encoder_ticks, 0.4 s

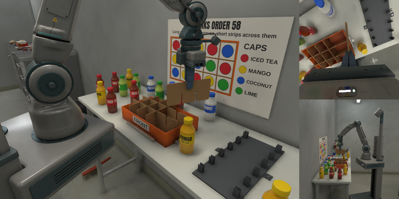R joints 27 17 -19 114 7 50 -10, 377 -298 219, 0 -1 -100, -63 -78 1, 1. Torso joints 533. Base. Camera -226 -519 434, 77 50 -39, 53 -85 -2
2351,2239,1829,3344,2124,2618,1932,1,533,0,0,2048

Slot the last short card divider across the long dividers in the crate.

2321,2212,1884,3435,2107,2549,1820,0,533,0,0,2048
